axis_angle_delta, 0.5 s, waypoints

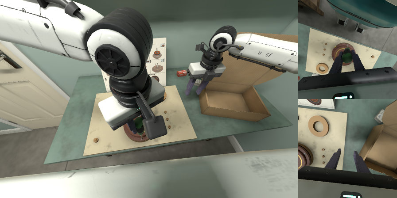R 456 -267 130, 1 0 -100, 1 -100 0, 50. L 265 13 214, 0 1 -100, -49 87 0, 32. Base. Camera 142 -7 531, 59 -5 -81, -9 -100 0

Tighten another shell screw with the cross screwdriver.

right position: 0.0 0.0 0.0
left position: 1.8 1.2 2.0; rotation: 0.00 0.00 1.00 40.6; gripper: 2.3
base: 0.0 0.0 0.0
